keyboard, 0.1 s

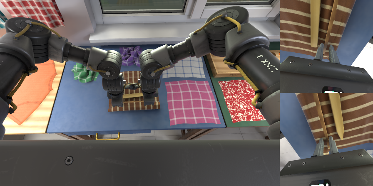R 39 661 306, 0 100 3, -5 -3 100, 19. L -103 661 298, 0 100 3, 4 3 -100, 19. Base. Head 0 62. Camera 1474, 0 88 47, 100 0 0

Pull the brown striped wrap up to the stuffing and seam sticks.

R> w3 z5 L> a1 w2 z5
